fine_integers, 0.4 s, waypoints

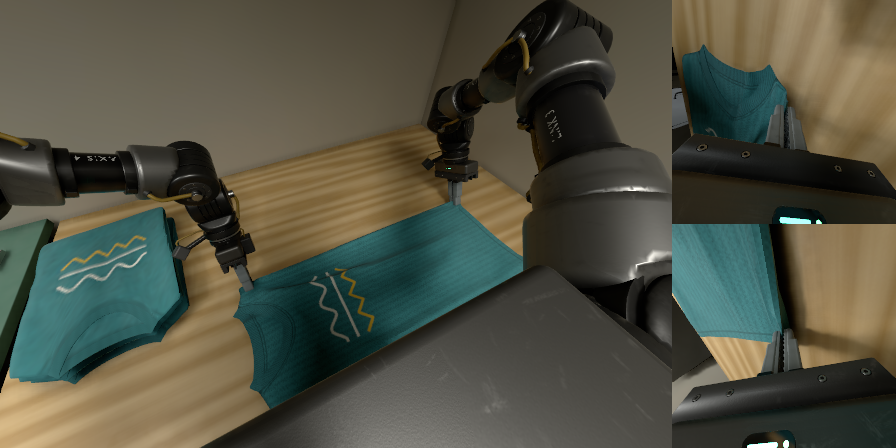R 427 -576 827, -47 -1 -88, 88 3 -47, 3. L 419 54 826, -48 -1 -88, 88 2 -48, 3. Base. Head -25 51. Camera 119 -32 1332, 57 -27 -77, -42 -91 0
42664,-57556,82673,-19234,-19768,4869,339,41865,5431,82605,-19192,-19698,4977,349,0,0,0,-4341,8845

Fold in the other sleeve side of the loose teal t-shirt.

43377,-57446,82673,-19252,-19790,4850,0,42940,5373,82605,-19175,-19686,4969,0,41,0,0,-4341,8845
